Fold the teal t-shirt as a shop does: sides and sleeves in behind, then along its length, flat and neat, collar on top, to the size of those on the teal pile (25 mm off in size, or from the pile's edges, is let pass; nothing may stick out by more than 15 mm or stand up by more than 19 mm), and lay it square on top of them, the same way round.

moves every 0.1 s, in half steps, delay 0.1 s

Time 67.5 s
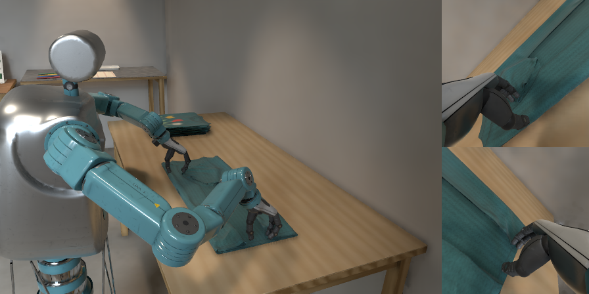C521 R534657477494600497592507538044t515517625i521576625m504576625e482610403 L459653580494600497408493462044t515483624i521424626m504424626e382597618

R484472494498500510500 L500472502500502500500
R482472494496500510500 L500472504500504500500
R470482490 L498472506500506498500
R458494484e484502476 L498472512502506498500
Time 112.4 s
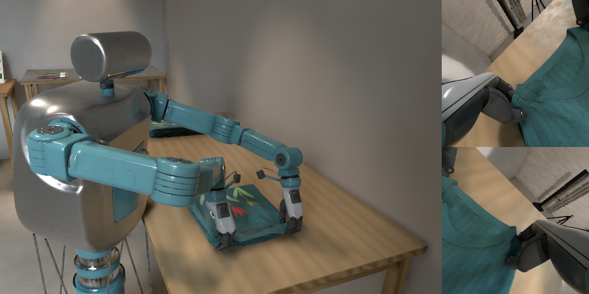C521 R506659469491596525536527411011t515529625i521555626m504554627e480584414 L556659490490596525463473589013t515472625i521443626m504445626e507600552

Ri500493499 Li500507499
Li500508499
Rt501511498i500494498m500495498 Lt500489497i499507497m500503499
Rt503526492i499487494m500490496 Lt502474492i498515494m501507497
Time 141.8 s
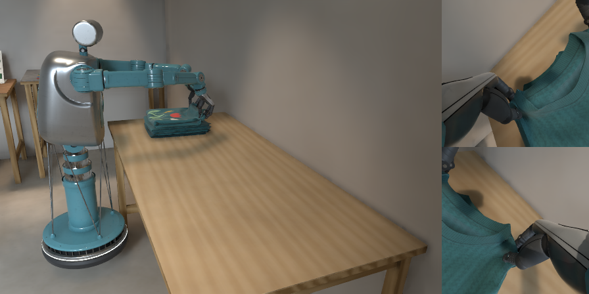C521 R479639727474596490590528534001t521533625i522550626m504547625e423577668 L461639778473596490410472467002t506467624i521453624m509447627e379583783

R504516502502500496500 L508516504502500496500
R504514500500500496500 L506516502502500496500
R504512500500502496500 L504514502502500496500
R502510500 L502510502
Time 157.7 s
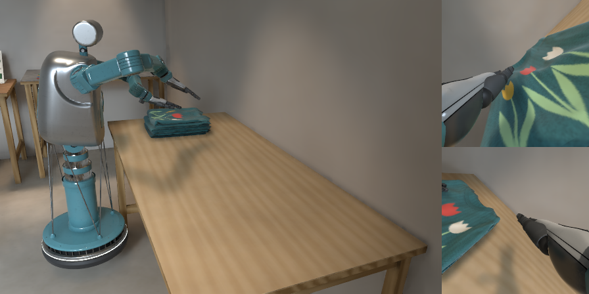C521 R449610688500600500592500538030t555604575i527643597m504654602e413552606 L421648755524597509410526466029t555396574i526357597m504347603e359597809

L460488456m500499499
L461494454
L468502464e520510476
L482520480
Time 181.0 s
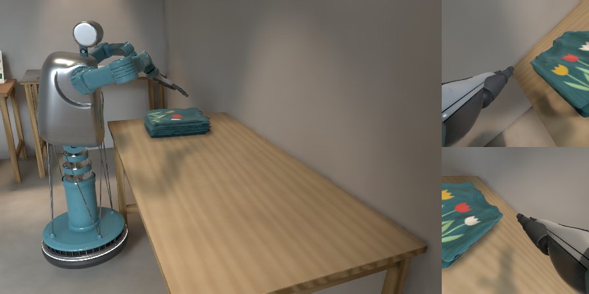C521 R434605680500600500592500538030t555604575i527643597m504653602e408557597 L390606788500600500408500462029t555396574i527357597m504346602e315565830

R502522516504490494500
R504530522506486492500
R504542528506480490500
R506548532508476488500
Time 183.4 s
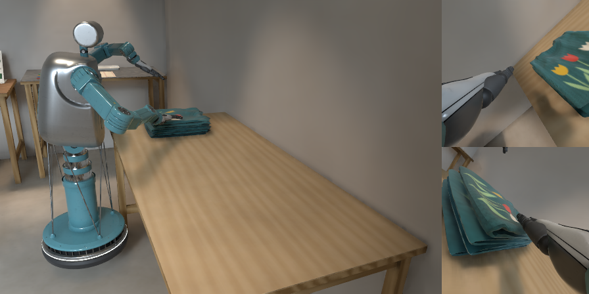C521 R435652698522592533550461577030t555604575i527643597m504653602e401606592 L390606788500600500408500462029t555396574i527357597m504346602e315566830

R498532500e480536504
R500524500e486526504
R500516500e490516502
Re496508502
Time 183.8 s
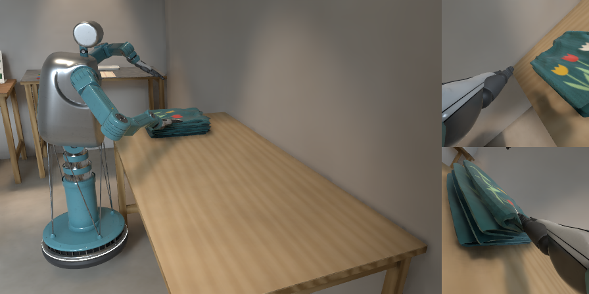C521 R435658698522592533550461577030t555604575i527643596m504654601e397613593 L390606788500600500408500462029t555396574i527357597m504346602e315566830

R500500500
R500490500
R502476500m500499502e500496498
R504462502e502494500
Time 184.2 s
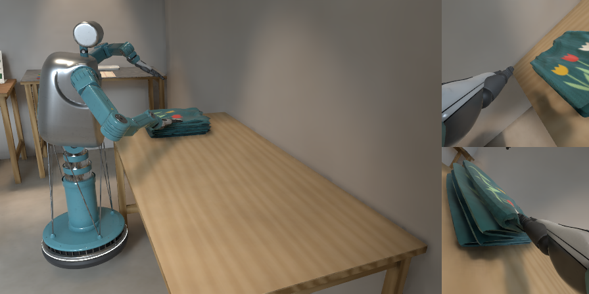C521 R435658698522592533550460577030t555604575i527644596m504654601e397614593 L390606788500600500408500462029t555396574i527357597m504346602e315566830

R510460506500498502500m500499501e510490502
R522464510e520488508
R538474514500500500500m500500499e526490518
R552484523
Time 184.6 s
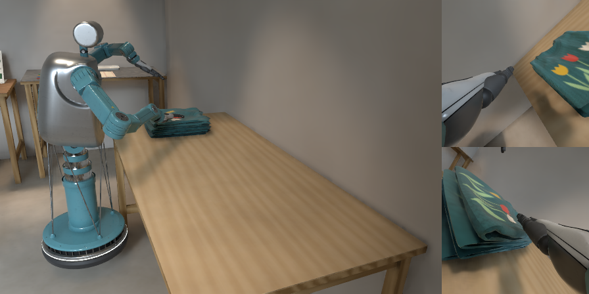C521 R438651699521592533549461578029t555604575i527643596m504653603e399612594 L390606788500600500408500462029t555396574i527357597m504346602e315566830

R560494525
R564506527e534496536
R554516523
R536524514
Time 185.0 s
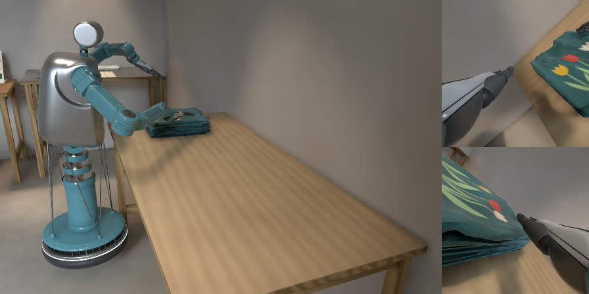C521 R451650705521592533550461578030t555604575i527643596m504653602e405611600 L390606788500600500408500462029t555396574i527357597m504346602e315566830

R518530506
R508536504
R504534502
R502528500
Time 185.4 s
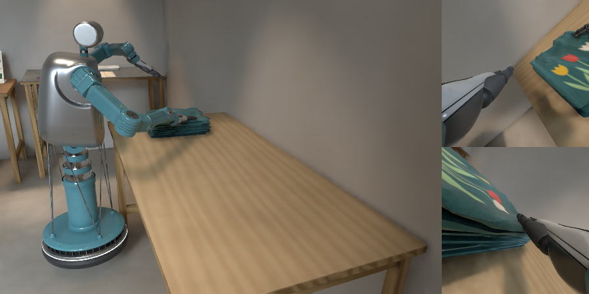C521 R455656706521592533550461578030t555604575i527643596m504653602e407613604 L390605788500600500407500462029t555396574i527357597m504346602e315566830

R500518500
hold
hold
hold
R500494500m500499501
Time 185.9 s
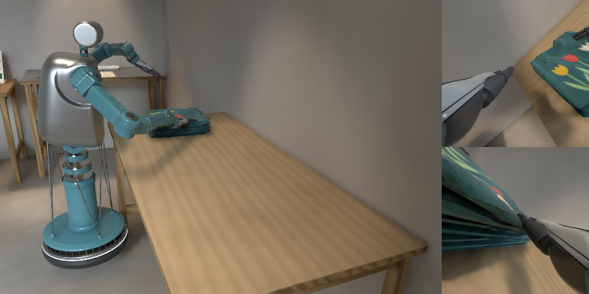C521 R455659706521592533549460577030t555604574i527644596m504654601e406615605 L390605788500600500408500462029t555396574i527357597m504346602e315566830

R500484500
R500468500
R500454500m500500501
R500442498498504502500
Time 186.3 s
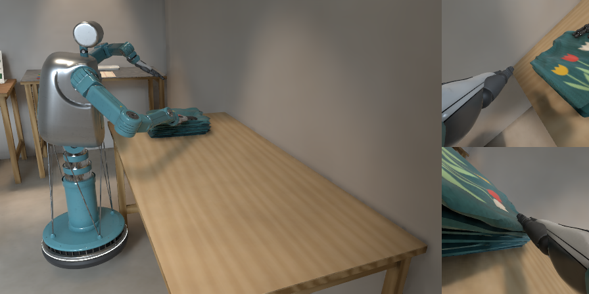C521 R455655706521592533550461577030t555604575i527643596m504653602e407613604 L390606788500600500408500462029t555396574i527357597m504346602e315566830

R498436494496508504500
R492434482492516508500
R486436468488522510500
R483438452486526512500m500500499
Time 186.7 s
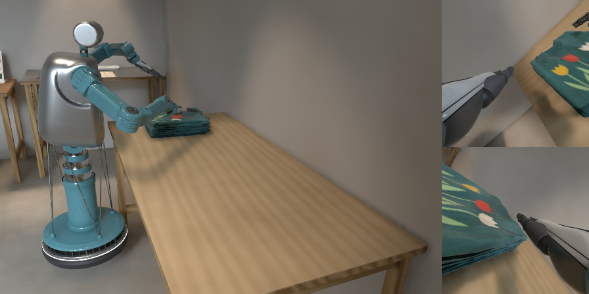C521 R454642704520594528557466574030t555604575i527643596m504653602e409608603 L390605788500600500408500462029t555396574i527357597m504346602e315566830

R479442440486526512500
R477444436486526514500
R479444438486524514500
R481446440488524514500
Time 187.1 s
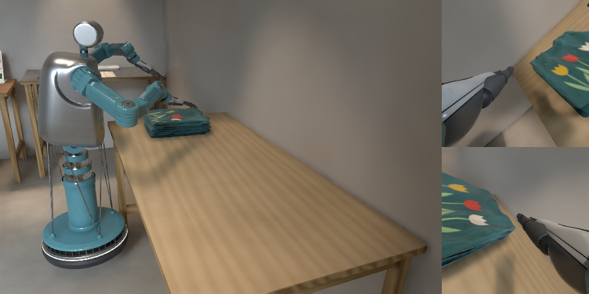C521 R449629691516598515573479565030t555604575i527643597m504653602e408600597 L390605787500600500407500462029t555396574i527357597m504346602e315566830

R485448442490524514500
R487450442492524514500
R489454444492524512500
R489460448492522512500
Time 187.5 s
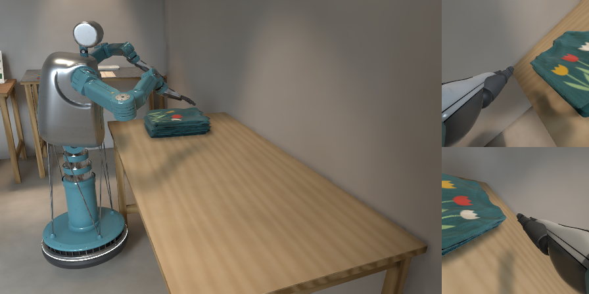C521 R445619678508599506585490552030t555604575i527643597m504653601e407592593 L390605788500600500408500462029t555396574i527357597m504346602e315566830

R490466456494518510500
R494472464496514508500
R494478470496512506500
R496486478496508506500
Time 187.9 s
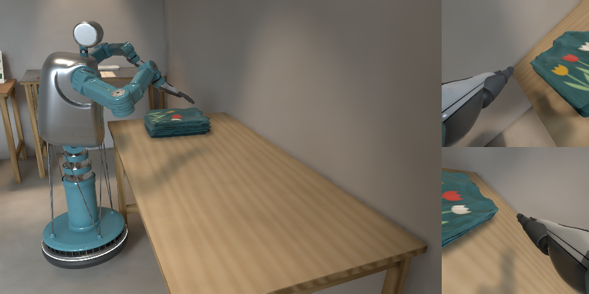C521 R443612669502600502591497541030t555604575i527643597m504653601e405587590 L390605788500600500408500462029t555396574i527357597m504346602e315566830

R498490486498504504500
R500496494498502502500
R500498498
hold
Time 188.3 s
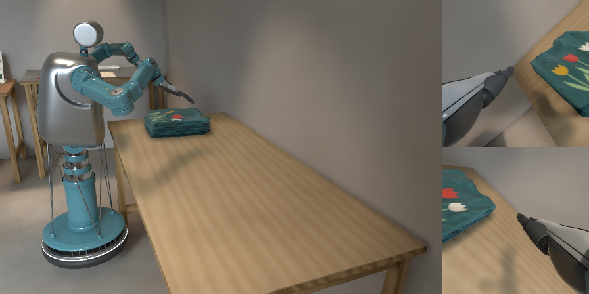C521 R443610666500600500592500538030t555604575i527643597m504653601e404586589 L390605788500600500408500462029t555396574i527357597m504346602e315566830

hold
hold
hold
hold
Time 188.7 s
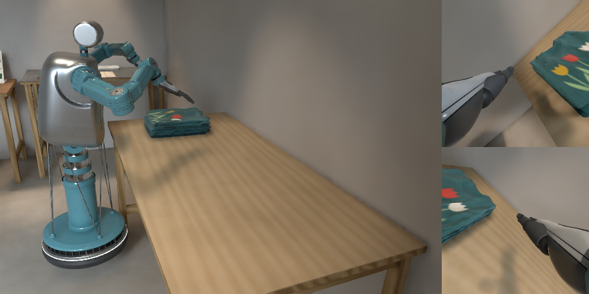C521 R443610666500600500592500538030t555604575i527643597m504653601e404586589 L390605788500600500408500462029t555396574i527357597m504346602e315566830

hold
hold
hold
hold
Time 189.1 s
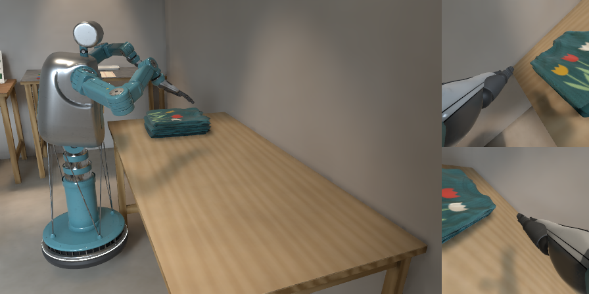C521 R443610666500600500592500538030t555604575i527643597m504653601e404586589 L390605788500600500408500462029t555396574i527357597m504346602e315566830

done
